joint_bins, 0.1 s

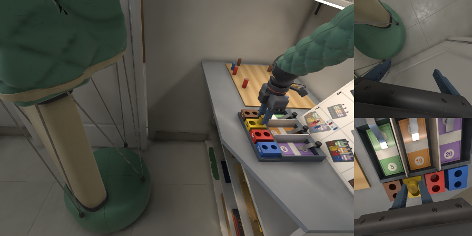R joints 37 106 -78 126 75 -51 75, 367 -635 848, 0 0 -100, -74 -68 0, 30. L joints -66 -12 23 138 17 -73 -25, 13 352 656, 0 0 -100, 0 100 0, 110. Torso joints 736. Base. Camera -295 -707 1306, 61 44 -65, 63 -77 7

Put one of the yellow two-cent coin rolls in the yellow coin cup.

133 128 125 128 128 127 127 90 128 128 128 128 128 128 128 255 129 128 128 128
